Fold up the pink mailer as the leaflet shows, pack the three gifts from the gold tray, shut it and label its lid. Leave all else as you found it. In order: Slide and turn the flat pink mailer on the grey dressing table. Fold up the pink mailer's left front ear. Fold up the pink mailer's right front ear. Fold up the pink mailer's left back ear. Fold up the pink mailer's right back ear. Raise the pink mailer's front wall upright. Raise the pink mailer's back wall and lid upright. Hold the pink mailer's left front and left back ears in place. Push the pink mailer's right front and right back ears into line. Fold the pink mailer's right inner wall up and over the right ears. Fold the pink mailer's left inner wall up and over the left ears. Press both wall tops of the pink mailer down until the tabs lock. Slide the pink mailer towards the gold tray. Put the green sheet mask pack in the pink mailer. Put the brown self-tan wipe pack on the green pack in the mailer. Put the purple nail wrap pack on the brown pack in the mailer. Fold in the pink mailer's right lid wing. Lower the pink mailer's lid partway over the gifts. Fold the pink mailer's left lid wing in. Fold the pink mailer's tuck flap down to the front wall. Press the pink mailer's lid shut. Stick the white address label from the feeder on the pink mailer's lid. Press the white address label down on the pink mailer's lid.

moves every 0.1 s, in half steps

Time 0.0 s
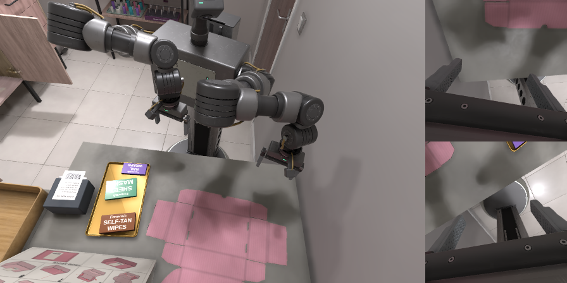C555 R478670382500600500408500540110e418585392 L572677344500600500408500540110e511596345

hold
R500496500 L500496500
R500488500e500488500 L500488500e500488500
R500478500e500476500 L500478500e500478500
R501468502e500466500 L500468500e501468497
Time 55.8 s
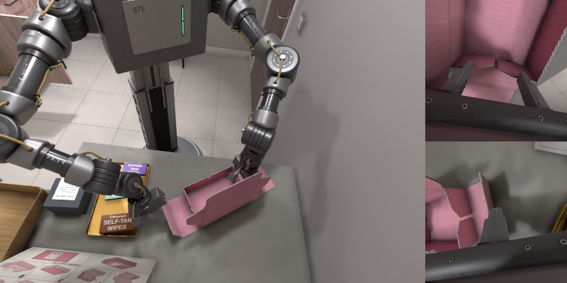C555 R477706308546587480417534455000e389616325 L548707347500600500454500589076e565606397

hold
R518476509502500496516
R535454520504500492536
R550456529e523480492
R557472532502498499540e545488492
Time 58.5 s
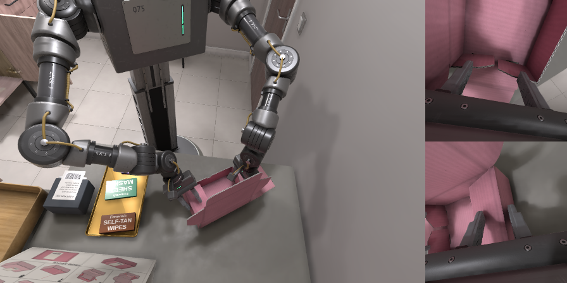C555 R503708322550578462417532455038e409627328 L548706347500600500454500589076e565606397

R513520494476502525500
R513524491478502524500
R513530491479500523500
R512536492484500523500e560516522
R509542496488500518500e552516521
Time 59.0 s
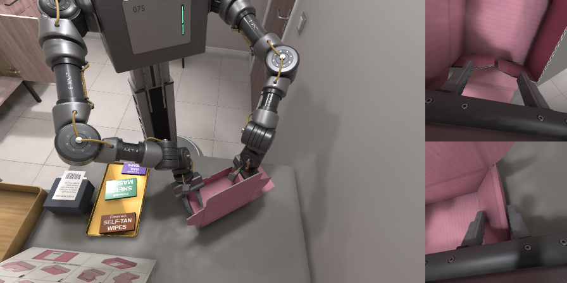C555 R504714320532579447412504453038e426630332 L548706347500600500454500589076e565606397

R503534493493498512485
R491516489497498509500
R484502487497500507478
R487498492497500507500
R487506492497500509490
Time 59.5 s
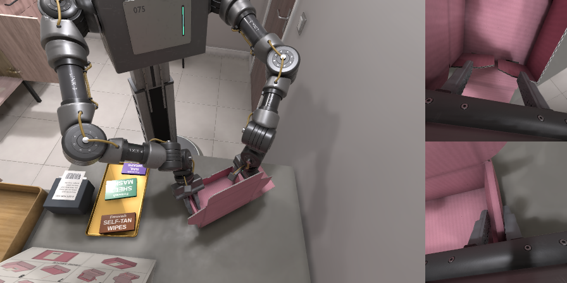C555 R503716319529579445412499452023e428631333 L548706347500600500454500589076e565606397

R489514491
R487518492
hold
R489512491495500511500
hold
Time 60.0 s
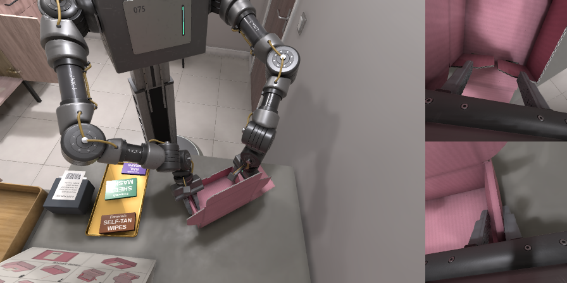C555 R503717319530579446412500452022e427632333 L548706347499600500453500588076e565607397

R490510492
L503500505
L509470511500498500500
L520458513500486500460
L533474517500472500460
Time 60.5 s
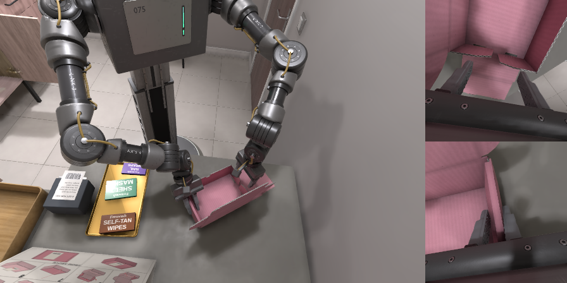C555 R502717319530579446412500452021e427632333 L551701350499600500447500585076e569603399

R491510494495500511490 L542498520502458499460e531498525
L554514527502448499460e535508527
L558518529502442499460
L560522532502440499460
L559520531502440499500
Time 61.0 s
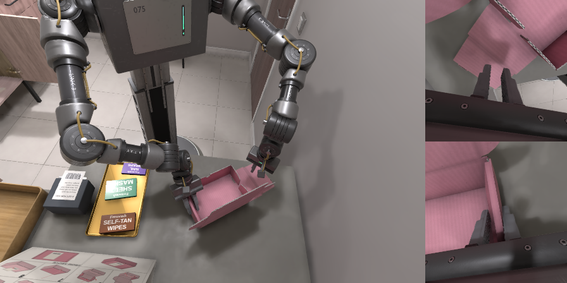C555 R502717319530578446412500452020e427631333 L566704357500600501413499549012e578606407

L560520532502440499500
L559520531502440499500
L559520531502440499500
L556524530502442499500
L553526525501442497500
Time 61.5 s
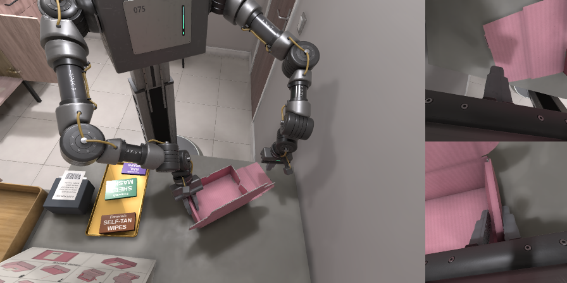C555 R502717319530578446412499452020e427631333 L581710365500600502400500496000e586612416

L543536517502444499500
L529546507502452499500
L514542503502466499500
L504522499500484500500
hold
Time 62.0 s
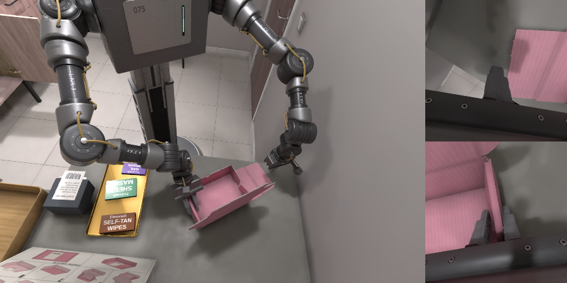C555 R502717319530578446412499452020e427631333 L587718367499600503406501465000e585619417

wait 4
L501500497
hold
hold
L499502498
hold
L499504498
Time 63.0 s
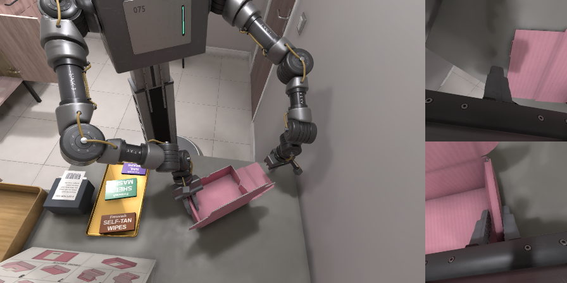C555 R502717319530578446412499452020e427631333 L587718367499600503406501465000e585619417

L495516496501500497500
L489528495e484510487
L489528495
L493516493
L491508494
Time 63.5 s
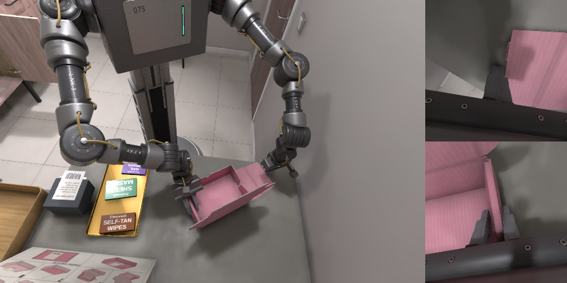C555 R502717319530578446412499452020e427631333 L585723366501600503406502465000e581621415

L487506492
L486504490
L486502490497502499500
L490496492486502493500
L490488492471502488500
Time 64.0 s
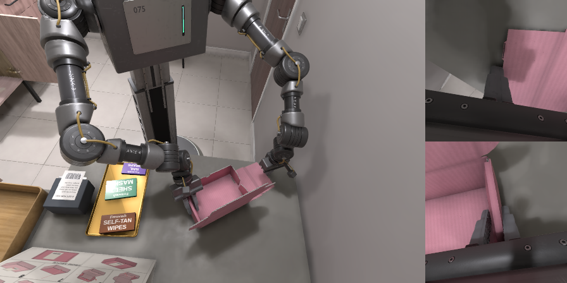C555 R502717319530578445413499452019e427631332 L583723365504600500406504465000e583621417

L487476492463502488500
R498512497 L483470489461502492500
L480468487461498499500
L477466487463496505500
L477468487472496512500
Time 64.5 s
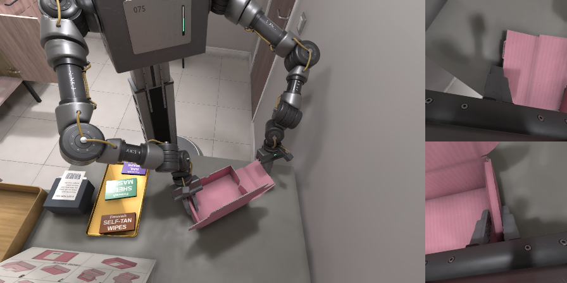C555 R502717318529578445413499451019e427631332 L581715364512594467407498462000e597621436

R498512497498502508490 L478476488481496518500
L481482489487494520500e513496527
L482484491489494519500
L478482488492494520500
R499512498497500509504 L475484488492494520500
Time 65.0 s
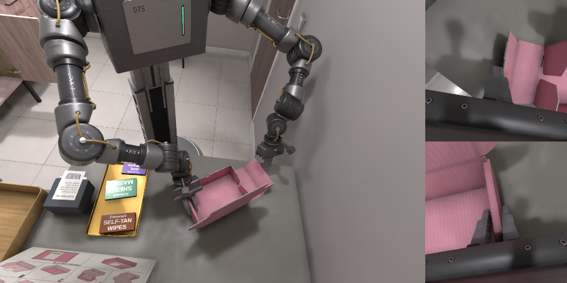C555 R501717318529579446412499452017e427631332 L577709362500589455412479458000e601620444

L474486486492494520500
L477488487492494520500
L484490491494496513500
hold
hold
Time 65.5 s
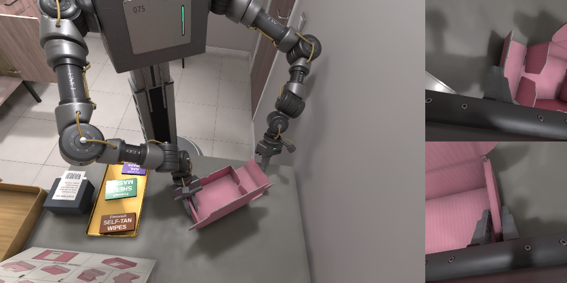C555 R501717318529579445412499452017e427631332 L572706360492586450417466455000e601621447

L501502497
hold
hold
L482478488498500504516
L465456480497500507536
L451456473
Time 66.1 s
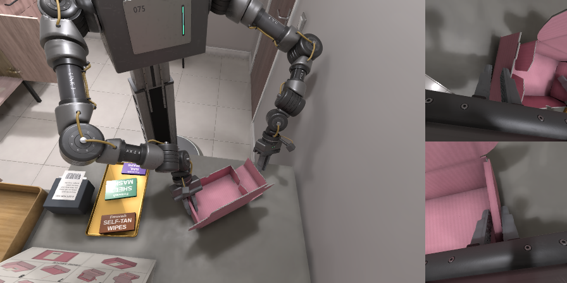C555 R501717318529579445412499452017e427631332 L568700357489585449418463456024e602620446

L445472467499500503538e487490458
L441490465499500503500e481498453
L442504467498500504518
L445520467494500506500
L448532469492500510497
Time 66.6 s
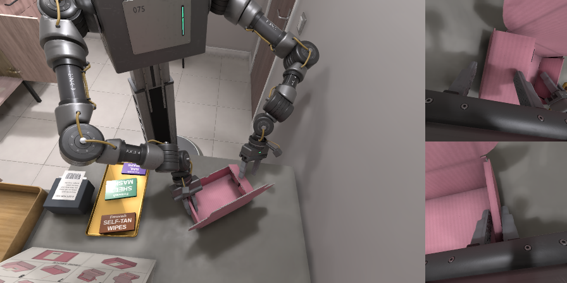C555 R501717318529579445413499452017e427631332 L552700349486583446420459457063e596622436

L456538474489498509500
L465538480487496509487
L475528488482494509500
L487514494482492505493
L496514498489492488500e493516504
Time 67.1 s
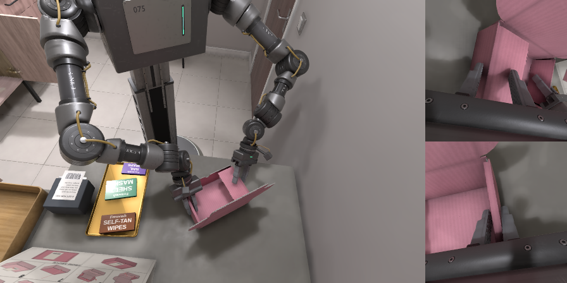C555 R501717318529579445413498452017e427631332 L546706346485574434425449459044e593633439

L496516493501494473495
L498520489508496466500
L498522487510498465497
L503528486511498466500
L504534485511500466500
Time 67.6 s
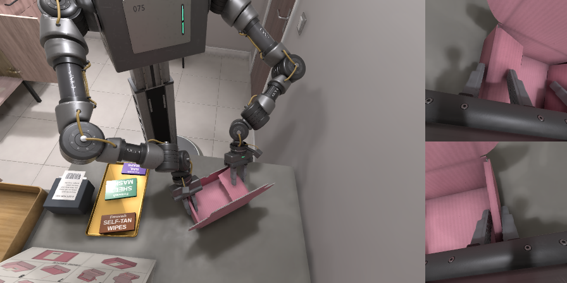C555 R501717318529578445413498451017e427631332 L546707345512578438415476453039e587633430

L506546484513500465500e453512447
L506554484515500468500e447516446
L506560487515500476497e451520458
R499510498498502508519 L505544489511502483500
R490504492497502509500 L519524504507502486497
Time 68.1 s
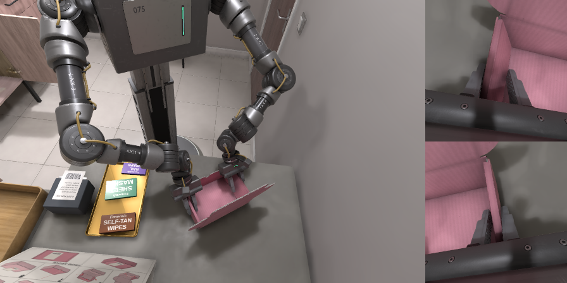C555 R501717318529579445412498452017e427631333 L547716343530579446412501452035e576637419

R480496487495500511500 L535504517507500486500
R473494482 L541494518506500491500
R478494486e494490494 L529492514
R486496493 L517496511
hold
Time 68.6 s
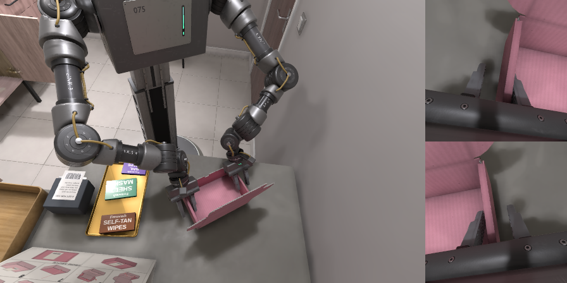C555 R498715317527579445413495451037e425630331 L552716346532579448412505453036e579636421

hold
hold
R485502488 L516500506
R485500488 L519498507
R482498488 L521498510
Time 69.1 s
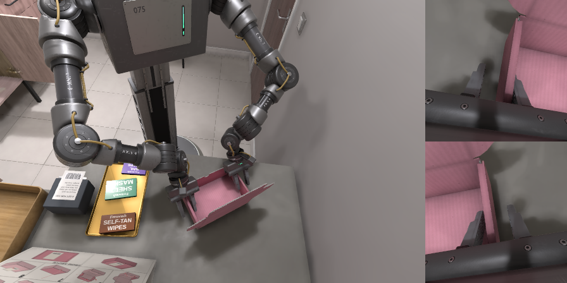C555 R498715316527579445413496451038e425630331 L552715346532579447412505454036e579636422

hold
R481502486 L523502509
hold
hold
hold
R490506492494504513500 L513510506
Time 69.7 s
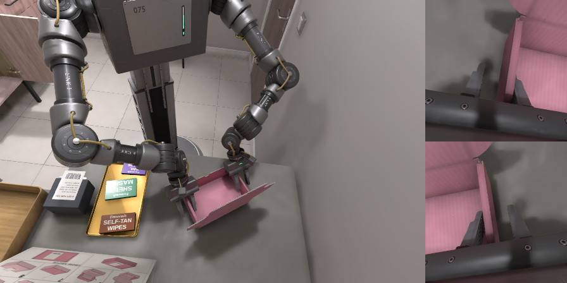C555 R498715317528579445413496451038e424629331 L553715346531579447411504454036e580635422

R496510498491506523496 L508518502
R500508500491506533500 L508514502e491500489
R502502499490504535483
R502498499491502525500
R495502496493502514490
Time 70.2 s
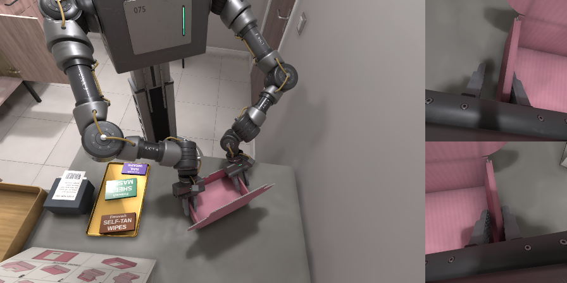C555 R499716317509579440415474454022e439634338 L553717346533579448412506453035e578636420

R494504499497500507490
L504502502501500497500
R494508494499502503500
R496508493500504500500
R496506493500502500490
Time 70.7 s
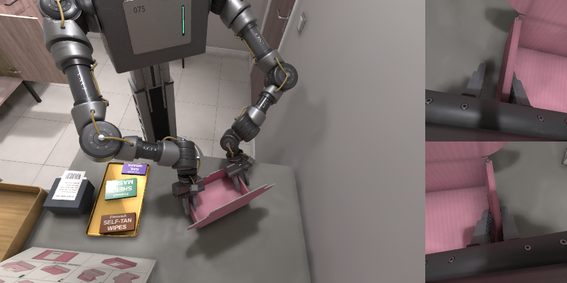C555 R499716318512580441415478453018e436634337 L553717346533578448412506453035e578636421

R496504493498502504500
R493506493495504511494
hold
hold
R493508493493502512500
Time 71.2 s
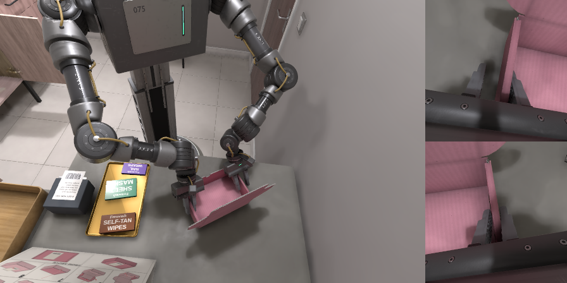C555 R499715318514581443414482452015e435633336 L553717346534578448412506453035e578636421

hold
hold
R493506493494504502510e508502504 L507502500502502499500
R490504492492504491500e488498493 L509502499
R492502496499504484500 L510502501
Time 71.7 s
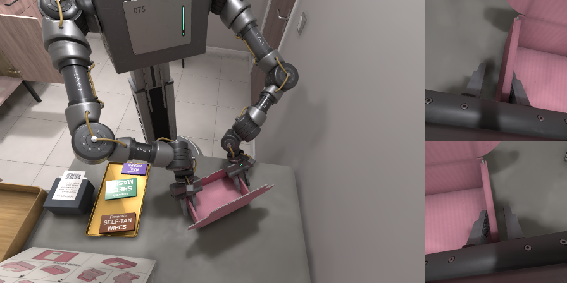C555 R499716317517579441413484453026e433633335 L553717346533579448411506454035e578635421

R488506493507502481500 L508504502
R490512492 L508510502
R490520492501500497500 L508518502501500497500
R491528494 L509526503
R490532492 L509530503
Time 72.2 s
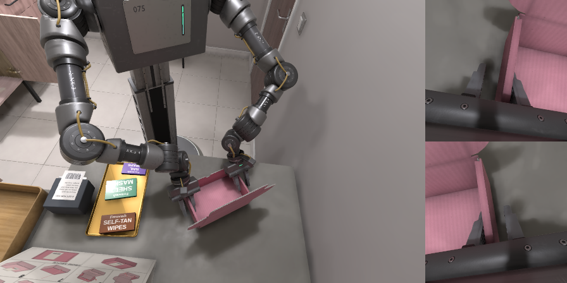C555 R498718317526578443412495453026e427632333 L553718346532579447411505454035e578635421

R490534492 L509534503
R490538492 L511538502
hold
R492534491
hold
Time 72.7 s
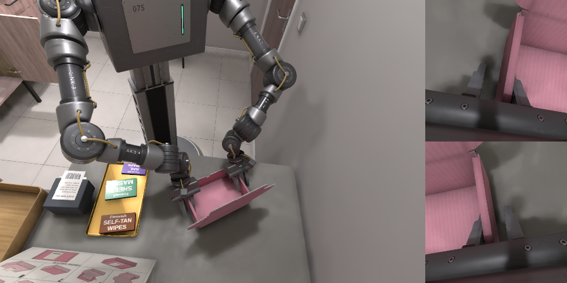C555 R498719318524580445412495454026e427633333 L553719346531580449411505454034e578636421

L512532499
L512532499
hold
hold
hold
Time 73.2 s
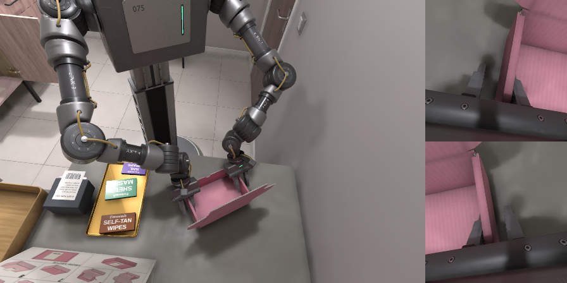C555 R498719318524580446411495454026e427633333 L553719346531581449411505454034e578636421

hold
R497530492 L505532497
R504530495 L501532494
R504532495 L500534493496502493503
R504534495 L500534493
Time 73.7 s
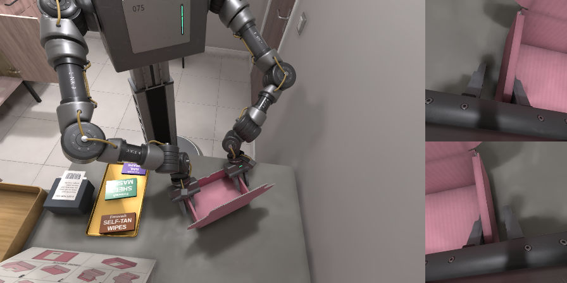C555 R498719318524581446412495454026e427633333 L553719346530581450411505454035e578637421

L500534493
hold
hold
hold
hold
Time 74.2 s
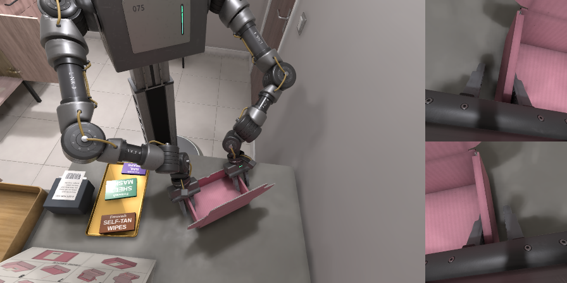C555 R498719318524581446412495453026e427633333 L553719346530581450411504455037e578637421

hold
hold
hold
R504518495e511502505 L501520494
R504506495e508498502 L501508494
